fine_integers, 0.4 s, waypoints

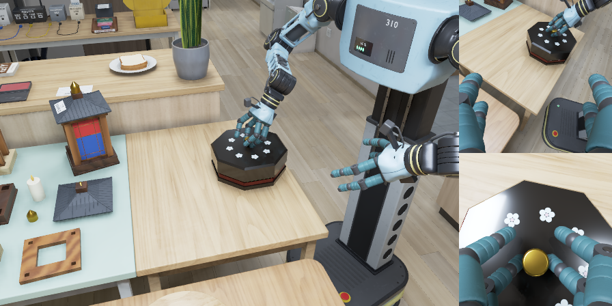R 413 -204 917, 59 -4 -81, -6 -100 0, 41, tips 19 -29 131, 19 29 131, -19 19 131, -19 -18 132. L 422 236 1096, 11 -83 -54, -96 -22 15, 112, tips 19 66 131, 19 -66 131, -19 -66 131, -19 66 131. Base. Camera 1037 668 1611, -44 -69 -57, -84 54 0
41338,-20437,91701,29678,-926,9654,4135,1862,-2894,13128,1857,2862,13111,-1857,1853,13140,-1857,-1848,13159,42195,23554,109609,18408,-13425,8504,11170,1857,6612,13103,1857,-6615,13100,-1857,-6615,13100,-1857,6615,13100,0,0,0

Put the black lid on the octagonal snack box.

41298,-20425,90541,29693,-928,9644,4174,1862,-2914,13131,1857,2861,13157,-1857,554,12713,-1857,-550,12726,42188,23546,109613,18404,-13428,8511,11170,1857,6612,13103,1857,-6616,13100,-1857,-6616,13100,-1857,6615,13100,-2,2,-2
